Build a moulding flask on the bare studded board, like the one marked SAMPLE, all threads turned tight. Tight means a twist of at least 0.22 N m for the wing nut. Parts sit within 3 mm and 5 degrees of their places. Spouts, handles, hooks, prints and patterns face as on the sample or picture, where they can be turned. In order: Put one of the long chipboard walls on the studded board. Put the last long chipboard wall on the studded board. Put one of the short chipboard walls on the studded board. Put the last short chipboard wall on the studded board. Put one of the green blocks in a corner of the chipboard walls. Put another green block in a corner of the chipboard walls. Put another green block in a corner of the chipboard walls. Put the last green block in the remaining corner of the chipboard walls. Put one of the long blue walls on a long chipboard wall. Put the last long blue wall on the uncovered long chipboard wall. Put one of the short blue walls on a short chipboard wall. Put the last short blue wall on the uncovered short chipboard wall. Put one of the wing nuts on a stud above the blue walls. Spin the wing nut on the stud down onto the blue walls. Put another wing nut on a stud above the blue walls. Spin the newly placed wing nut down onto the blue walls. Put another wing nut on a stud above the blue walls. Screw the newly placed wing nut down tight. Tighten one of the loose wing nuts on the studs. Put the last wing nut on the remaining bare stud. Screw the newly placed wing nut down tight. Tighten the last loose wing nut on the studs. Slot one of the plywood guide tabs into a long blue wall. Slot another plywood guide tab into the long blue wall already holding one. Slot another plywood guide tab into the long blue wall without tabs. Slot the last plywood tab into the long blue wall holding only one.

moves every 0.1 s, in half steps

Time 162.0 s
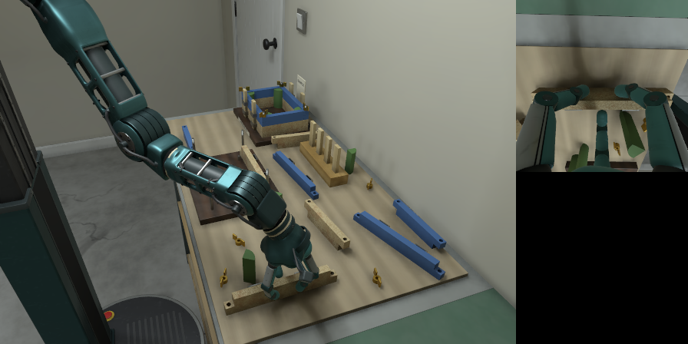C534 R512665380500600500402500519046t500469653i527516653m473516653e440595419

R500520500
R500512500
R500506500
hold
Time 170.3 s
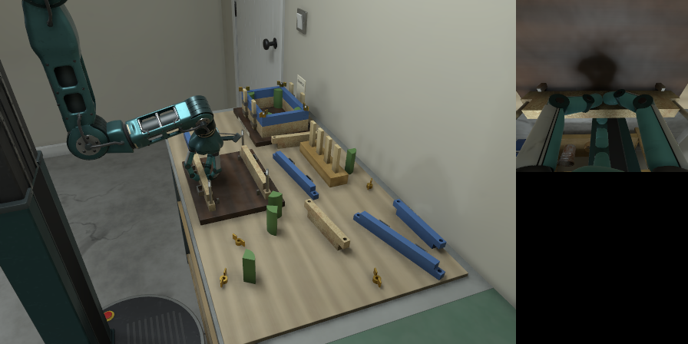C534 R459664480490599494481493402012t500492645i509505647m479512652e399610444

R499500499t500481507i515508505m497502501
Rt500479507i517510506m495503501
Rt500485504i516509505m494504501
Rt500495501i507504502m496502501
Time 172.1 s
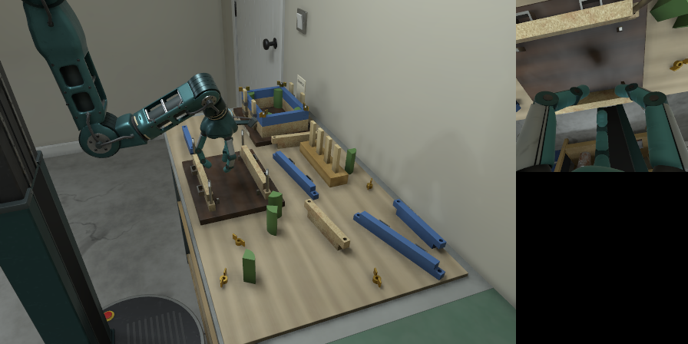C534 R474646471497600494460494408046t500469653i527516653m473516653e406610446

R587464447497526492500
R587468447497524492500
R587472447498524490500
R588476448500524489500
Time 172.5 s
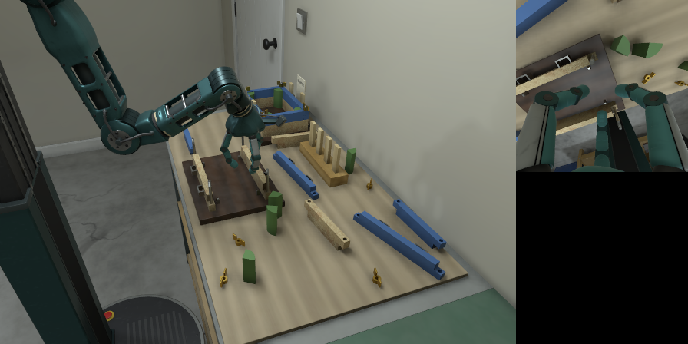C534 R494639459502600493443496418046t500469653i527516653m473516653e420608446

R590482447500524489500
R591486445500526489500
R591492445500526489500
R591498445500526489500
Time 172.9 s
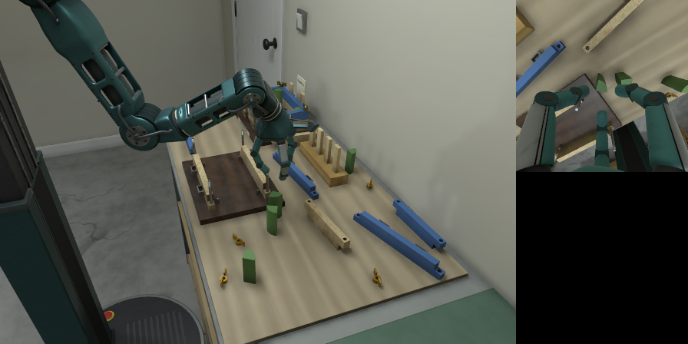C534 R514637446508599492428501431046t500469653i527516653m473516653e433603443

R590510447500524489500
R587520447501524487500
R581538450502526489500
R573554456502526489500
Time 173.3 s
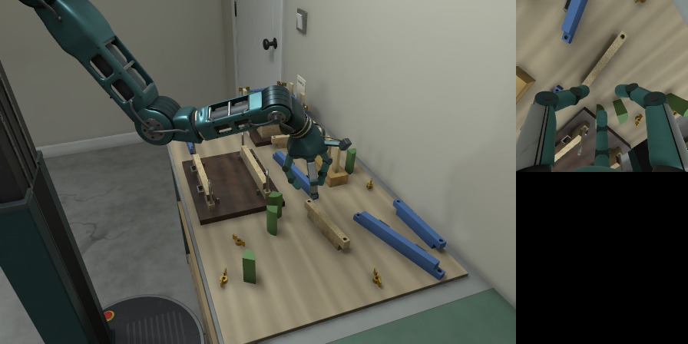C534 R533643435514599492416507446046t500469653i527516653m473516653e444598439

R554568468501522490500
R535574480501516490500
R518564492501510493500
R506548497501506496500
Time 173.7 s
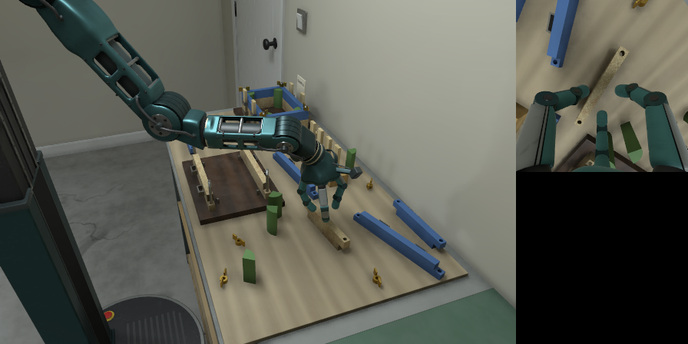C534 R540656430517598491411511455046t500469653i527516653m473516653e449594437

R500526500
R499508501
R499502501499500499500
hold
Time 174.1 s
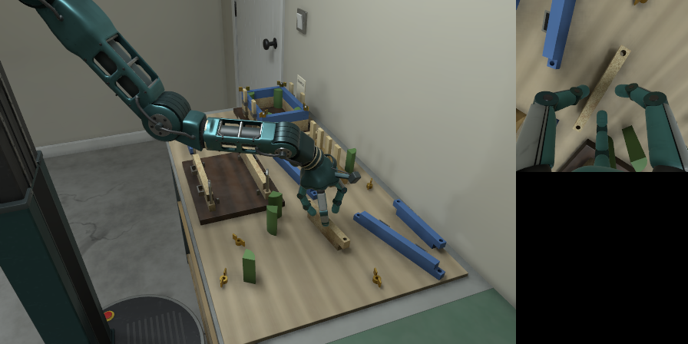C534 R540659430518598490411513456046t500469653i527516653m473516653e449594438

hold
hold
hold
R499506501
R499512501
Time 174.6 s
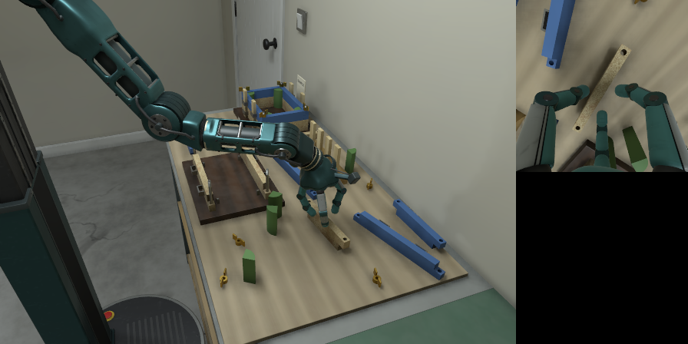C534 R540660431518598490411513456046t500469653i527516653m473516653e449594438

R500520503
R501524501
R500526500
R500524500
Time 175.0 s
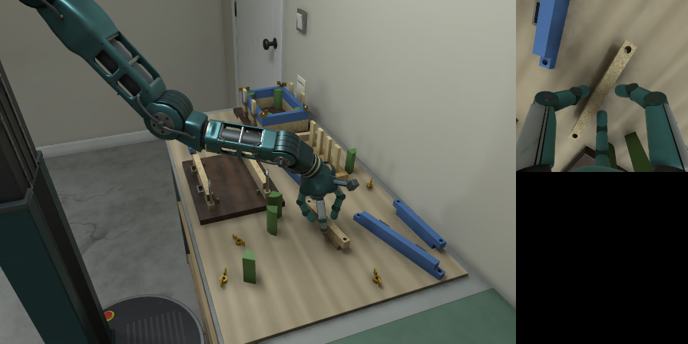C534 R540665431518598490411513456046t500469653i527516653m473516653e450593438

R500518500
R500512500
R500506500
R500502500
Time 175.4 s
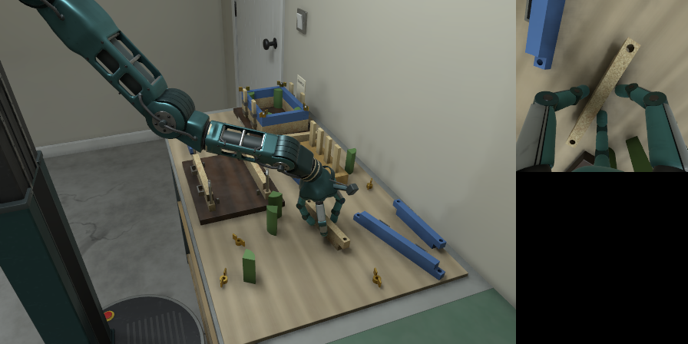C534 R540668431519598490411513456046t500469653i527516653m473516653e451593437

hold
Rt500503500i497498500m503499500
Rt500509500i492495500m507496500
Rt500513500i489493500m511494500
Rt500512500i489493500m511494500
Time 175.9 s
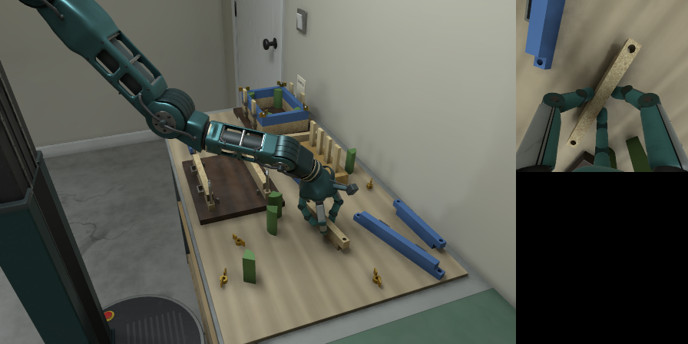C534 R540668431519598490411513456028t500479653i519511653m480512653e451593437

Rt500502498i496498497m503498498
Rt500514492i483490489m516491490
Rt500525485i473484480m527485481
R500494500t500530482i471483478m529483478
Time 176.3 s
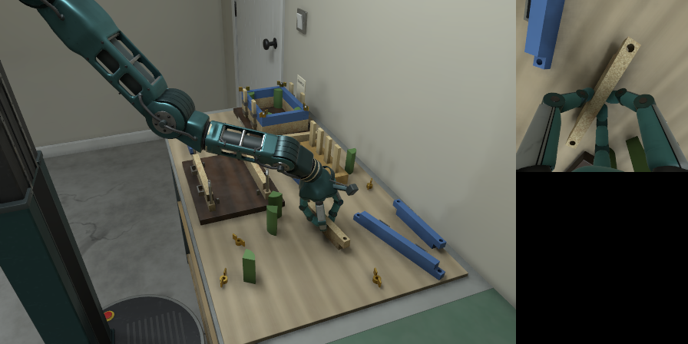C534 R540668431518598490411513456016t500478652i512507649m488507649e451593437

R500486500t500532481i476485482m523486483
R500476500t500532482i481487485m518488486
R500470500i483488487m517488487
R500466500i484488487m516487487
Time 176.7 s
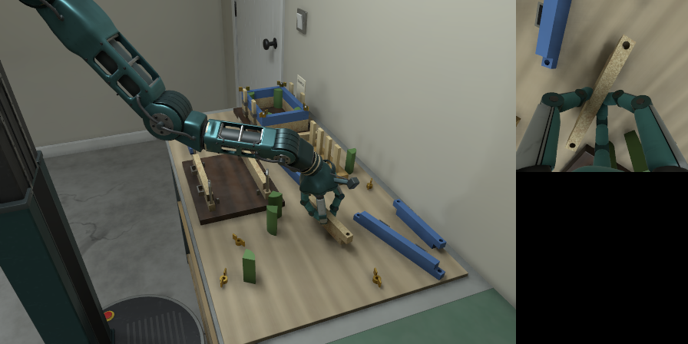C534 R540663431519598490411513456011t500476653i507504647m492505648e450594438

R500464500t500533481i485487488m515487487
R500468500i485486488m515486487
R499476499i486486488m514485487
R499488499501500501500i487485488m514485487
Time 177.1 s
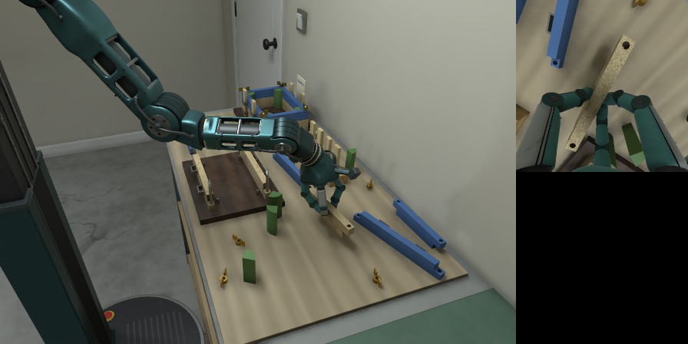C534 R540656431519598491411513456011t500476653i507504648m492505648e448595438

R500496500t500534480i487485488m513484487
Ri488484488m513484487
Ri488484489m512484488
R499496501i489484489m512483488
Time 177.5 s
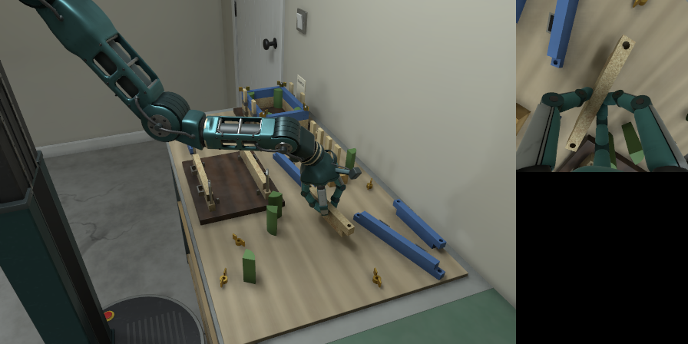C534 R540656431518598491411512456011t500476653i507504648m492505648e449595438

R496478504500494500500t500534479i489484489m511483488
R492458509500488500500i490483489m511483488
R480440522499480501500i491483490m510483489
R465434538499474501500t500535479i491483490m510482489
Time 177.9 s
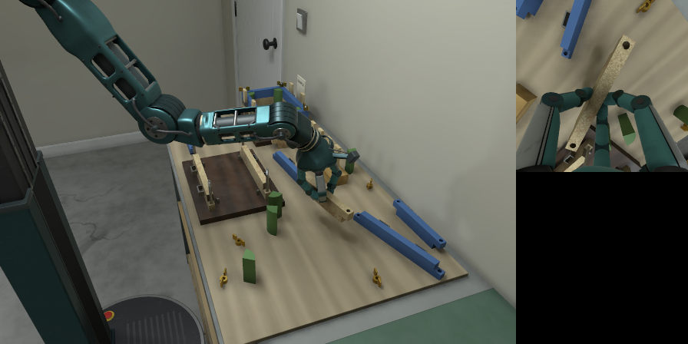C534 R537646434519598492416512446011t500476652i507504648m492505648e446596438

R453436551499470501500i492483490m509482489
R444442560499468501500i493483491m509482490
R439450566500468503500t500535478i493483491m508482489
R436458569500468503500i494482492m507482490
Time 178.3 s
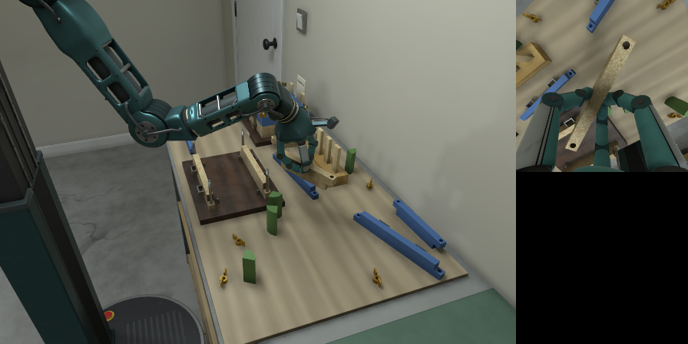C534 R524634448520598496431511428011t500476652i507504648m491505648e440600441

R436464572499468501500i495482492m507481490
R435468573499468501500i495482492m506481490
R432474574499468501500i496482493m506481491
R432478574499468501500i496482493m505481491
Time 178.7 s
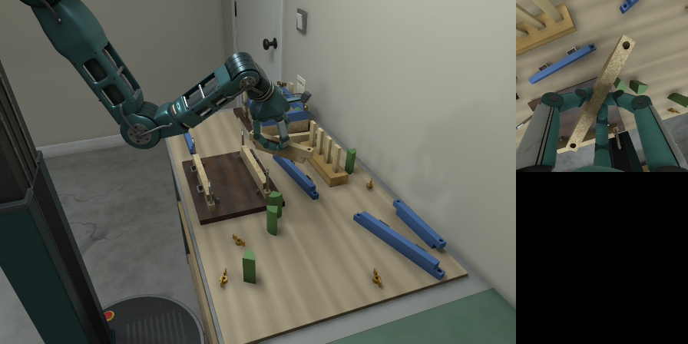C534 R510628464520598499450510414011t500476652i507504648m491505648e432604446

R434480575499468501500i496482493m505481491
R432484576499468501500t500536477i496482493m505481491
R429490576500468500500i496482493m505481491
R431492575500468500500i496482493m505481491
